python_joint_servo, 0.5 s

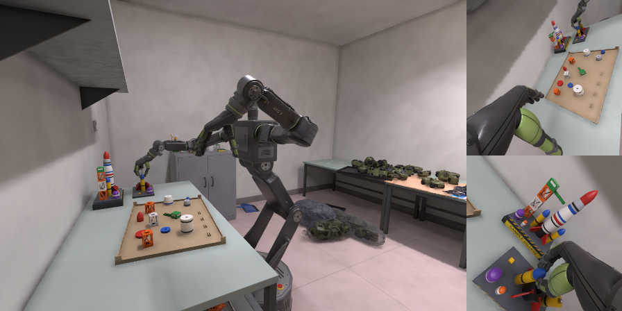R joints 60 45 -55 71 51 -56 11, 654 -350 124, 8 -13 -99, 99 15 6, 16, tips 14 29 124, 24 60 125, 7 61 125, -10 43 56, -22 41 51. L joints 104 80 -75 73 111 -90 -41, 442 501 364, 1 -1 -100, -76 65 -1, 96, tips 15 12 123, 21 -106 124, 4 -106 125, -13 -107 122, -28 -104 102. Torso joints 443. Base. Camera 686 1138 459, -42 -90 -15, -91 42 0
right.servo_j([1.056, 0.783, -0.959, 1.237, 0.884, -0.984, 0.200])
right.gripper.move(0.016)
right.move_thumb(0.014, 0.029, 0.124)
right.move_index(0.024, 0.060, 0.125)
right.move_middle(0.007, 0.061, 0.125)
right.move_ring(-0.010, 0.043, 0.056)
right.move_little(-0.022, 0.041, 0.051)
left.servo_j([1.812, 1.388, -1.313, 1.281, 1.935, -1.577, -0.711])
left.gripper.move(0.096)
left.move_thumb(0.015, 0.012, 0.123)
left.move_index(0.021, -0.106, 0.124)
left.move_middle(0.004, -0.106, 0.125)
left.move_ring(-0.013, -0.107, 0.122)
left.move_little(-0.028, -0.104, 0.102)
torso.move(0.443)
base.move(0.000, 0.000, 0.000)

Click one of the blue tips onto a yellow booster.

right.servo_j([1.040, 0.770, -0.962, 1.209, 0.882, -0.961, 0.191])
right.gripper.move(0.001)
right.move_thumb(0.019, 0.055, 0.115)
right.move_index(0.021, 0.044, 0.120)
right.move_middle(0.006, 0.051, 0.121)
right.move_little(-0.021, 0.041, 0.052)
left.servo_j([1.812, 1.384, -1.313, 1.278, 1.934, -1.577, -0.711])
